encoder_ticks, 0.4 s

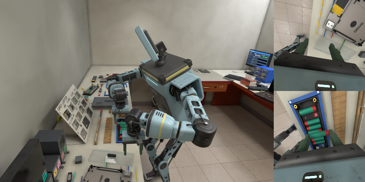R joints 103 5 -85 96 79 -95 18, 415 59 885, -2 1 -100, 95 -30 -2, 63. L joints 91 70 -65 113 83 -95 -65, 443 379 906, -1 1 -100, 96 -28 -1, 70. Torso joints 411. Base. Camera 689 991 1530, -35 -85 -39, -93 37 4
3225,2101,1082,3138,2942,971,2248,63,3087,2847,1304,3336,2990,971,1306,70,411,0,0,2048

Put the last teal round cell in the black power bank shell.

3200,1996,1054,3028,2911,1003,2230,61,3087,2846,1303,3336,2990,972,1306,71,411,0,0,2048
